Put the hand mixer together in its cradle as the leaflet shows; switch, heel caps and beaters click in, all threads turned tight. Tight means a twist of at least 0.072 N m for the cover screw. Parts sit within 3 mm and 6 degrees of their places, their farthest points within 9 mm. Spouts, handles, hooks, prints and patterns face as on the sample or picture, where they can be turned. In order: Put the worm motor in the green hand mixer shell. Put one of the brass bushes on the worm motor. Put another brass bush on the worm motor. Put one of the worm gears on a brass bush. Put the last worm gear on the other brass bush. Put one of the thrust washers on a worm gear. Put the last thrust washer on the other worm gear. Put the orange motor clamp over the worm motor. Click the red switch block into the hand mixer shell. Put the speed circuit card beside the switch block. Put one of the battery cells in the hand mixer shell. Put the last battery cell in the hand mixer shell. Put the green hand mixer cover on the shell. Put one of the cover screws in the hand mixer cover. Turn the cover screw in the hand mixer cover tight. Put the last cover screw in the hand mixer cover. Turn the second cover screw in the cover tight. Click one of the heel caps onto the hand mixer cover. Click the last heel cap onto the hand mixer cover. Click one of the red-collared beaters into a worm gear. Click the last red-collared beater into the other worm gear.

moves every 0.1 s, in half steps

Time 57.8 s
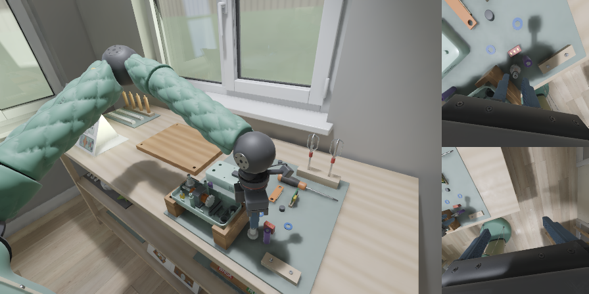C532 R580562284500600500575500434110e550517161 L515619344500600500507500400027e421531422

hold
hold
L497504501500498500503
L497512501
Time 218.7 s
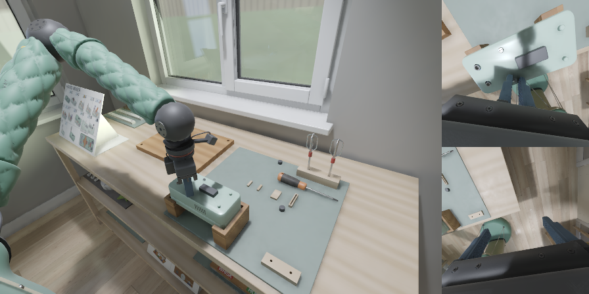C532 R580562284500600500575500434110e550517161 L472607360500600500531500405014e373511426

L498498499500380500500e507450468
L498498499500380500500e509448464
L497498501500380500500e510446458
L496496500500382500500
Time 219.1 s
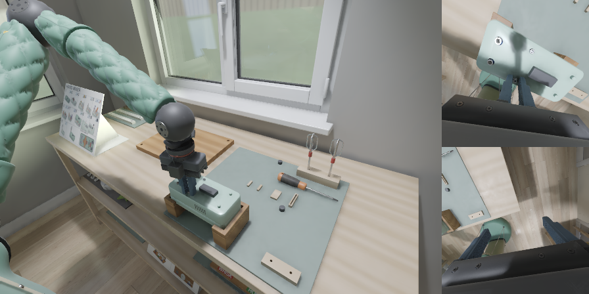C532 R580562284500600500575500434110e550517161 L473607360500600499593500462014e373499417

L496496500500382500500e512442450
L498498499500382500500
L498498499500394500500e519444445
L498498499500418500500
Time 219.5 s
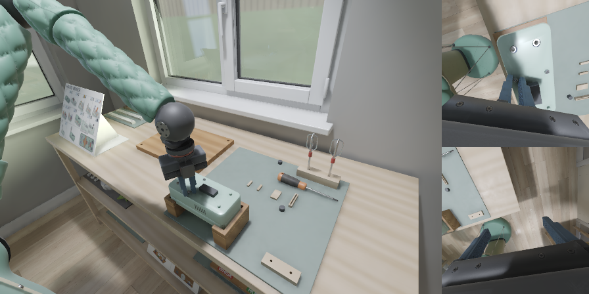C532 R580562284500600500575500434110e550517161 L472607360500600499587501549014e374487406

L497496501500450500500
L496498503500478500500
hold
hold
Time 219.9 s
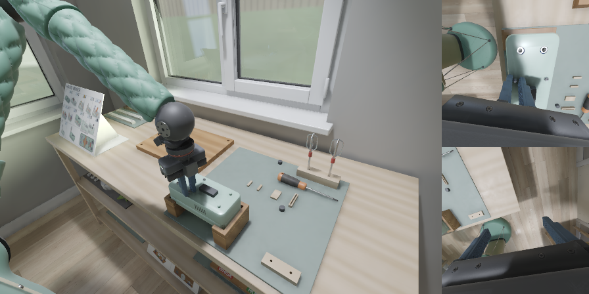C532 R580562284500600500575500434110e550517161 L472607360500600499579501562014e375483403

L496498498500526500486
L497498496500556500500
L498498499498586499500e502554553
L496498498498606499500
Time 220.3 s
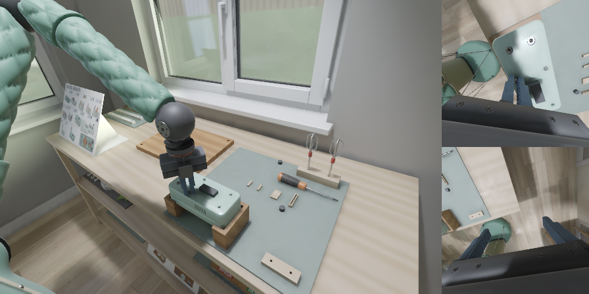C532 R580562284500600500575500434110e550517161 L472607360499600499598501522008e374489409

L496498500500616500500e504568558
L497498501500620500500e506568555
L498498499498620499500
L498498499498620499500e508564547
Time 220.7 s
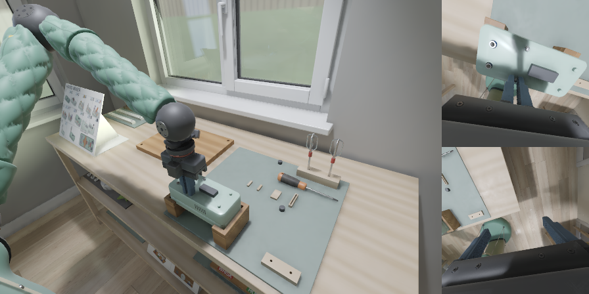C532 R580562284500600500575500434110e550517161 L472607360499600499579501439008e373502420

L497498501500620500500
L496498498501618498500e509554536
L497498501499618497500
L497498501500618500500e507552530
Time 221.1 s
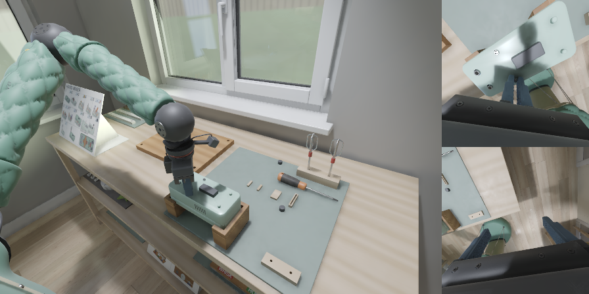C532 R580562284500600500575500434110e550517161 L472607360500600500506500400008e373514427

L497498501500618500500
L498498499500618500500e510548525
L497498501500620500500
L498498499500618500500e509546522
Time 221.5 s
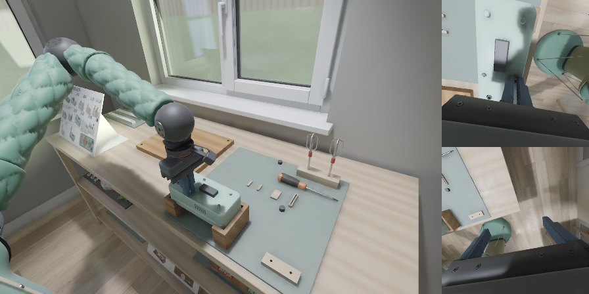C532 R580562284500600500575500434110e550517161 L472607360500600500429500430008e373524433

L498498499498618499500e508544520
L498496499498620499500
L498496499501618498500e508546520
L498498499501612498500e508540515
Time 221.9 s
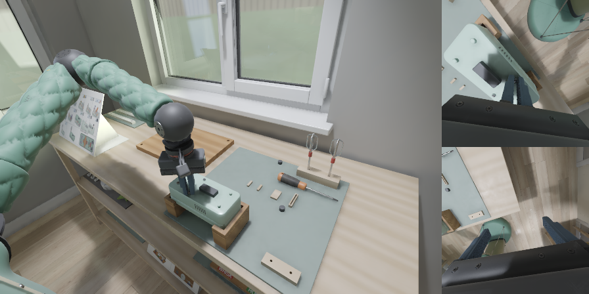C532 R580562284500600500575500434110e550517161 L472607360501600500400501508008e374533437

L498496499500612500500
L498496499498612499500e506542514
L496498498498612499500
L496496500499612497500e505538512
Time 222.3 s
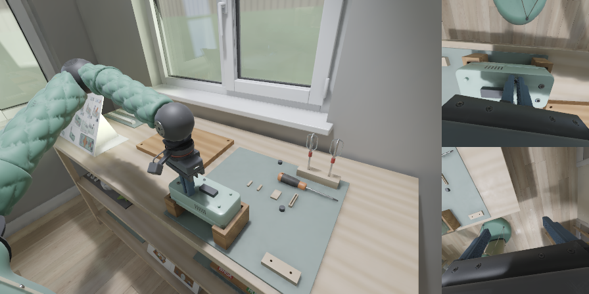C532 R580562284500600500575500434110e550517161 L472607360500600499438501578008e375540439

L496496500501614498500
L496496498500614500500e510536512
L498496499500602500500
L498496499498580499500e508526506
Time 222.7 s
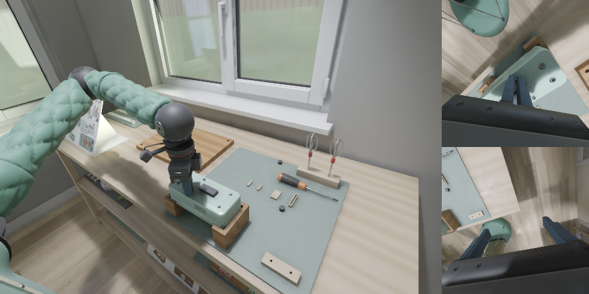C532 R580562284500600500575500434110e550517161 L473607360500600499509501600008e376547441

L496496500498552499500
L496496500500524500500
L496496500500506500500
hold
L497496501500498500510
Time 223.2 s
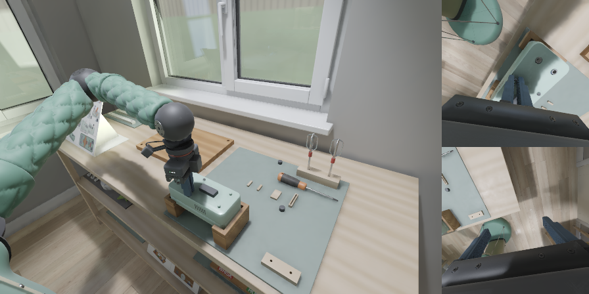C532 R580562284500600500575500434110e550517161 L472607360500600499526501597008e376549442

L498496499500482500506
L498496499500458500500
L498496499500430500500e500482496
L498498499499406502500e499472493
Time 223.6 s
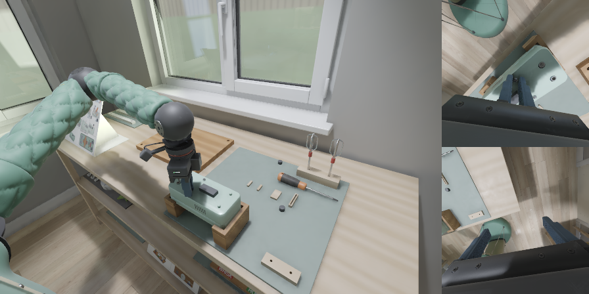C532 R580562284500600500575500434110e550517161 L473607360501600499498501600014e376547441

L498498499499390502500
L497498501500388500500e498470490
L496498500500386500500
L496496500502386501500e501466489
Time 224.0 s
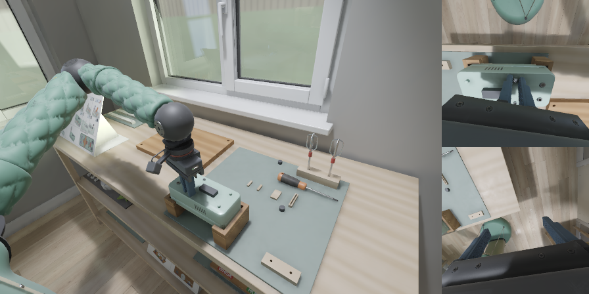C532 R580562284500600500575500434110e550517161 L473607360501600499434501575014e374540439

L498498499502388501500e504464488
L498498499500384500500
L497498501500384500500e500466487
L497496501500382500500
